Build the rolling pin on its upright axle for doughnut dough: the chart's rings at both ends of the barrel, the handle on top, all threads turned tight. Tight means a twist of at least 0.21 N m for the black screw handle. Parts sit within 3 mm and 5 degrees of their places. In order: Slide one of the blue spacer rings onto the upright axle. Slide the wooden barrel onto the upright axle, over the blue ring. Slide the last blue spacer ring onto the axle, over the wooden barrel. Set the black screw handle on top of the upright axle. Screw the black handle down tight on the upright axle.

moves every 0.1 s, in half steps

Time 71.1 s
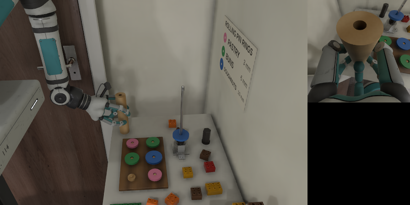C534 R469653455580557519468566432039t500465647i531490647m516522650r513483593l476492650e416515438

Ri494502499m491489497l513505496
Ri492503498m490490495
R498496498i490503497
R500480498t500501499i490503496m491491495
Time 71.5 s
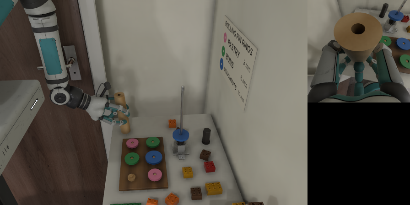C534 R469652455580557518468566432038t500465647i529491647m515520650r513483593l476490651e416515438

R502460496t500502498i490502495l513507494
R512436485500504500500
R523420475498508500500
R534410468498512498500t500499501i501498500r500500501
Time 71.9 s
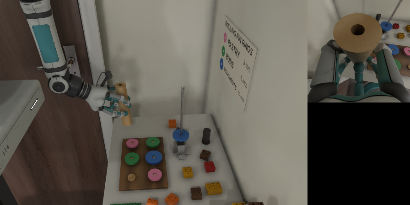C534 R473638452581557515466566433037t500466645i529492646m515520650r512483592l475490651e415503428

R541406465499514496500t500500502i501497500r500499502
R544406467499514496500i501497500r499499503
R546406470499514496500t500502501i500497500r499499504
R548404470500516496500t500503500i498498500
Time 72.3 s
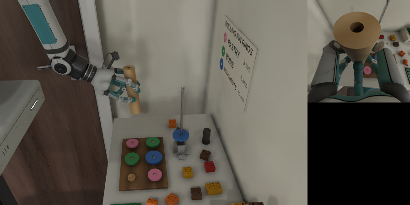C534 R482620445583555507461566436039t500465648i531489647m516520651r512482594l476491651e413489410

R548404472502516496500t500504498i496500499
R549404476502514496500
R551406476502514496500
R555408477502514496500
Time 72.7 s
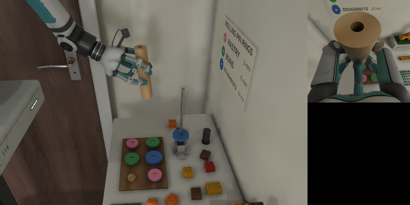C534 R495596439584553498455568442038t500466647i531489647m516520651r512482594l476491651e407481394

R557408479502514498500
R561412477502516500500
R568418474502516502500
R576430471501516504500
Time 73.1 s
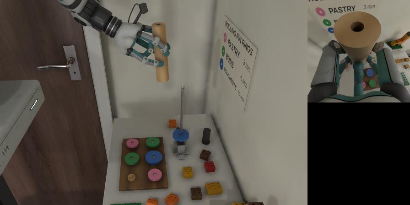C534 R507580435583554490449569448038t500466647i531489647m516520651r512482594l476491651e404478385

R581444468501516508500
R572476469501514508500
R558506473499512508500
R532524484500508504500
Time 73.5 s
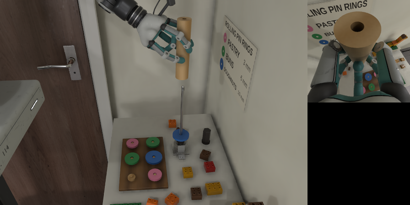C534 R524576428577560480438565455038t500466647i531489647m516520651r512482594l476491651e410479386

R511528491
R499518496
hold
hold
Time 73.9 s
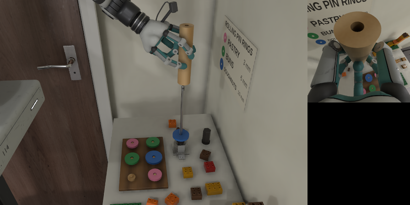C534 R525579427577560480438565456038t500466647i531489647m516520651r512482594l476491651e413480388

hold
R498498498
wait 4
R496496498
hold
hold
hold
R496500498
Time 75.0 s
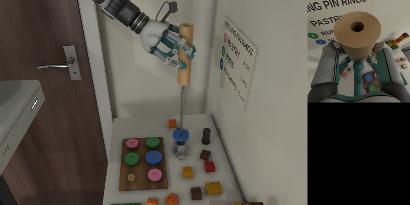C534 R525579427577560480438565456038t500466647i531489647m516520651r512482594l476491651e413480388

R494504497500502500500
R494506497
R496506498
R497508496
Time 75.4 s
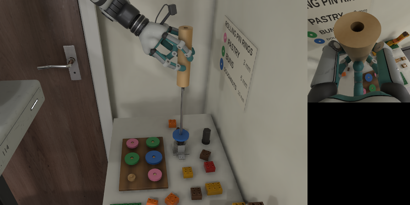C534 R524581427577560479438565456038t500466647i531489647m516520651r512482594l476491651e413481389

R497508496
R498506498
R498506498
R498508498
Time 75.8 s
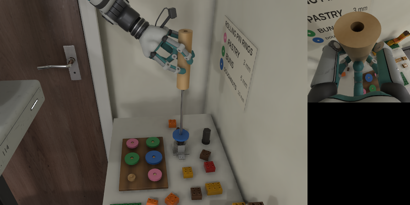C534 R524583427577560479438565456038t500466647i531489647m516520651r512482594l476491651e414481389

R498508498
R498504498
R496500498
hold
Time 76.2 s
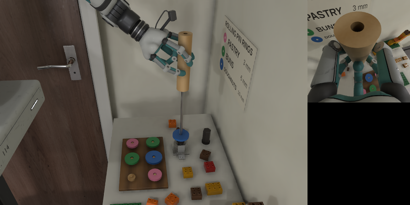C534 R524585427577560479438565456038t500466647i531489647m516520651r512482594l476491651e415482390

hold
hold
R498520498
R498546498
R498570498
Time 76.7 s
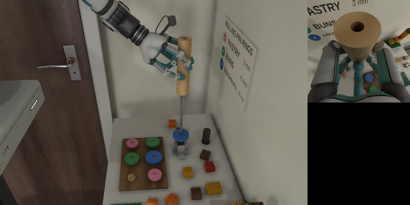C534 R524590427577560479438565456038t500466647i531489647m516520651r512482594l476491651e418483392

R498586500
R498596498
R496596498
R496596498
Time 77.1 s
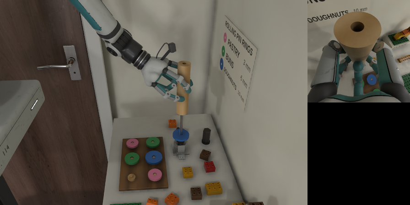C534 R524611427577560479438565456038t500466647i531489647m516520651r512482594l476491651e428491401

R496594498
R498582498
R498566498
R496546498
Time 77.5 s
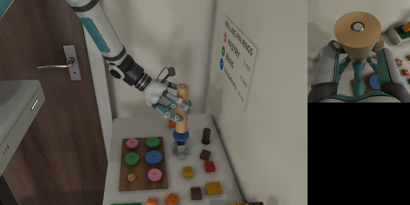C534 R524629427577560479438565456038t500466647i531489647m516520651r512482594l476491651e438502409

R496528498
R496512498
R498502498
hold
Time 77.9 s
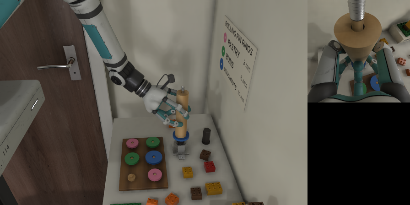C534 R524634427577560479438565456038t500466647i531489647m516520651r512482594l476491651e440505411

hold
Rt500477500i513496501m506509500r501502498l490497500
Rt500469502i518494503m505507499l492497499
Rt500469501i518494503r501503497
Rt500470497i519494501m505507499r500501499l491498499
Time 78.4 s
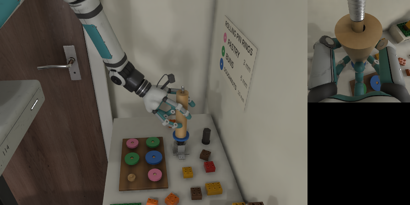C534 R524634427577560480438565456060t500439648i545484650m520526650r513484592l469489650e440505411

Rt500485498i517495500m504507499r499499501l492498499
Rt500493499i515496499m504507498l492498498
Rt500502500i514497497m504507498l492498498
Ri511497497m504507498l493498498
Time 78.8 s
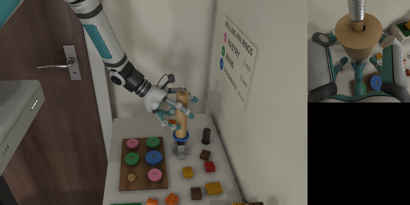C534 R524634427577560480438565456075t500425646i563479649m524533648r512483593l461487648e440505411

Rm503505499
hold
hold
R477494505l499500500
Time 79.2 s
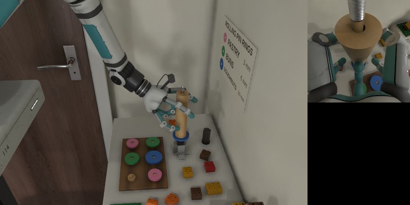C534 R524634427577560480438565456078t500427646i570477647m527538647r512483593l456485647e440505411

R452488510
R434484516
R423484517
R428492509502508500500
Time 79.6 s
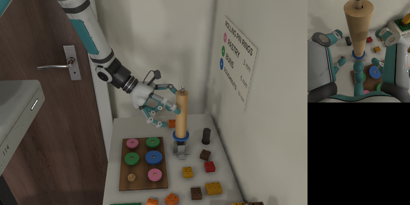C534 R513631430577560480438565456078t500427646i570477647m527538647r512483593l456485647e433500413

R438506496504516502500
R446524481503524504500
R450542467503532506500
R463554459501534508500
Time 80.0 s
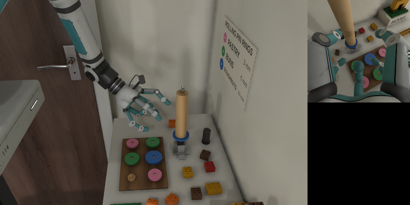C534 R498636427571563468430564469078t500427646i570477647m527538647r512483593l456485647e430502418

R477558455501534508500
R489558456503532506500
R499554464503526504500
R503542474502516502500
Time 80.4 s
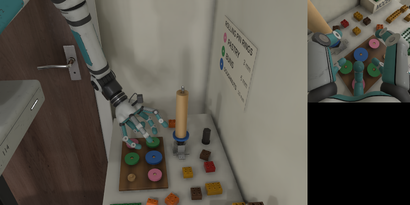C534 R495649418559566454422561488078t500427646i570477647m527538647r512483593l456485647e437511422

R504532482500510502500
R503516492
hold
hold
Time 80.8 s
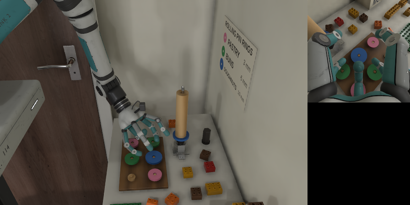C534 R496654416556567451421560491078t500427646i570477647m527538647r512483593l456485647e440515423

R498498498
hold
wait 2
R507508491
R514520484
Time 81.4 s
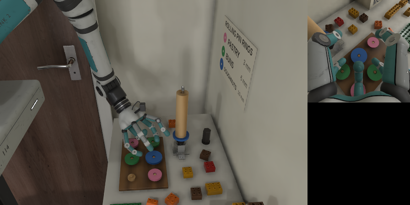C534 R497655415556567451421560491078t500427646i570477647m527538647r512483593l456485647e440516423

R516530484
R512534485
R507530491
R501524494
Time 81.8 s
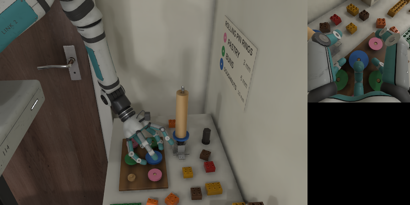C534 R500661412556567451421560491078t500427646i570477647m527538647r512483593l456485647e445522424

R498512498
hold
hold
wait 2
Rm494492501l509503501
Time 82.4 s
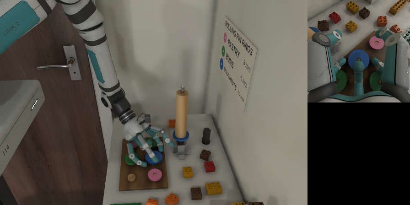C534 R500664412556567451421560491078t500427646i570477647m527538647r512483593l456485647e446523424

hold
Rm494491501l510503501
Rm493490499l511504499
Rm493490499l512504499
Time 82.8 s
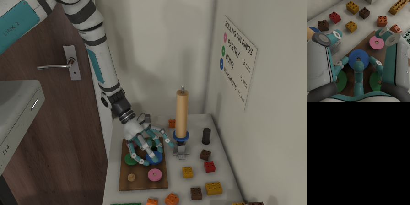C534 R500664412556567451421560491071t500427646i570477647m522529649r512483593l465488648e446523424

Rm491489497l512505498
Rl513506497
hold
hold
hold
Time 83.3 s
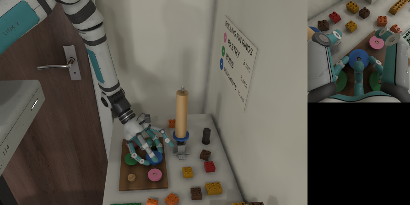C534 R500664412556567451421560491071t500427646i570477647m522528649r512483593l466488649e446523424

R500482498
R500464498
R500442498
R498424498500498500500
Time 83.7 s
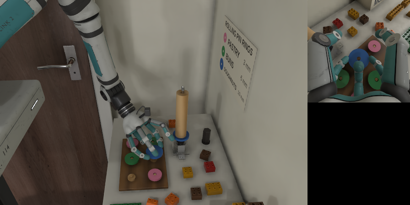C534 R500654412556567452421560491071t500427646i570477647m523528649r512483593l467487649e443517422

R500410498500496500500
R504402499
R508398501500496498500
R510398503500494498500
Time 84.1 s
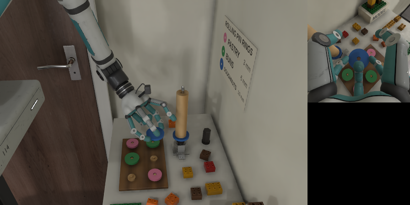C534 R502633413559567454421561488071t500427646i570477647m523528649r512483593l467487649e434501412

R512400503500494498500
R515400506500496498500
R519400510500494496500
R522402515500494496500
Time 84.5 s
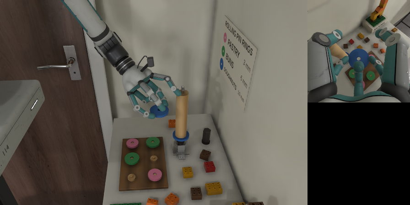C534 R505614415561566457423562485071t500427646i570477647m523527649r512483593l467487649e424489401

R530406518500494498500
R538412521500492498500
R549424528500492500500
R556442533498492502500
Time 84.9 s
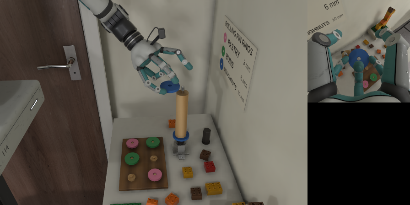C534 R514595420564566461424562481071t500427646i570477647m523528649r512483593l467487649e418484395

R556472533498492504500
R551500529
R532520516500498502500
R513526506500498500500
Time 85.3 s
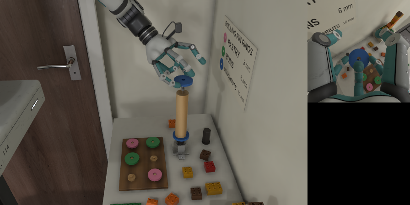C534 R525595427563567462423560478071t500427646i570477647m523527649r512483593l467487649e424488398

R502516500
hold
hold
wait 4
R496500498
